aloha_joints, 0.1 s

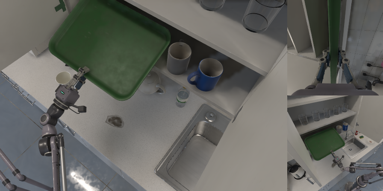R joints -52 -12 91 -113 54 14, 427 255 504, 95 0 32, 32 0 -95, 16. Camera 144 -241 1249, 38 30 -87, 61 -79 0
[-0.900, -0.203, 1.592, -1.974, 0.939, 0.249, 0.15]

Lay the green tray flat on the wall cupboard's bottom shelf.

[-0.834, -0.114, 1.416, -1.849, 0.857, 0.185, 0.00]
